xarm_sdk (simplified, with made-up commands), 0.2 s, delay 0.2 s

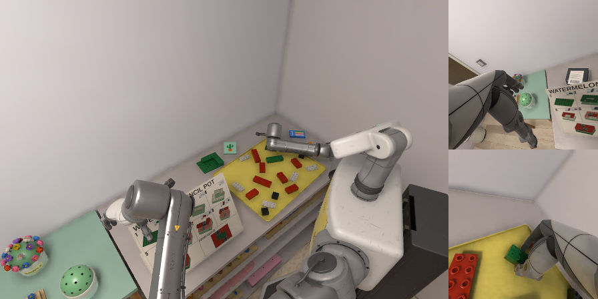R 451 -638 827, 0 0 -100, 12 -99 0, 19, tips 14 25 134, 16 76 135, 6 47 80, -11 43 71. L 606 296 1239, 0 0 -100, -100 0 0, 104, tips 9 10 133, 25 -112 135, 6 -113 135, -11 -113 131. Base. Camera 198 563 1913, 31 -67 -68, -91 -41 -1
right.set_servo_cartesian([451.4, -637.7, 827.0, 179.7, 0.1, 6.9])
right.set_gripper_position(159)
right.move_thumb(14.5, 25.5, 133.6)
right.move_index(16.0, 75.7, 135.3)
right.move_middle(6.5, 46.5, 80.1)
right.move_ring(-11.0, 43.1, 70.8)
left.set_servo_cartesian([606.3, 295.6, 1238.5, 179.9, 0.0, -90.0])
left.set_gripper_position(850)
left.move_thumb(8.8, 10.0, 133.1)
left.move_index(24.9, -112.4, 134.9)
left.move_middle(6.5, -112.6, 135.3)
left.move_ring(-11.3, -113.2, 131.3)
base.move(0.0, 0.0, 0.0)

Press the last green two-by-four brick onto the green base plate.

right.set_servo_cartesian([451.7, -637.3, 832.7, 179.7, 0.1, 6.9])
right.set_gripper_position(10)
right.move_thumb(15.6, 30.4, 133.9)
right.move_index(16.3, 68.5, 135.4)
right.move_middle(6.4, 46.7, 80.4)
right.move_ring(-11.0, 43.0, 70.5)
left.set_servo_cartesian([606.6, 295.5, 1238.4, 179.8, -0.1, -90.0])
